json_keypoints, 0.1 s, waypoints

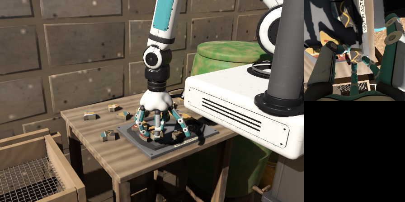R 354 156 64, 0 0 -100, -38 92 0, 45, tips 0 -31 146, 101 -33 138, 18 24 146, -18 25 146, -102 -33 138. Base. Camera -282 618 488, 76 -53 -37, -57 -82 1
{"arm": {"points": [354.2, 155.1, 184.1, 366.6, 125.8, 64.0, 341.7, 185.5, 64.3], "thumb": [0.0, -30.8, 146.2], "index": [100.8, -33.0, 138.0], "middle": [17.5, 24.1, 146.4], "ring": [-18.1, 24.5, 146.2], "little": [-102.1, -33.4, 137.6]}, "base": [0.0, 0.0, 0.000]}

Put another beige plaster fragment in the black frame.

{"arm": {"points": [355.6, 150.5, 183.0, 367.6, 129.4, 63.0, 344.2, 171.9, 63.0], "thumb": [0.0, -28.0, 144.9], "index": [101.9, -33.4, 138.3], "middle": [16.4, 22.8, 145.3], "ring": [-16.2, 22.4, 145.2], "little": [-101.7, -33.4, 137.9]}, "base": [-0.3, 0.2, 0.000]}
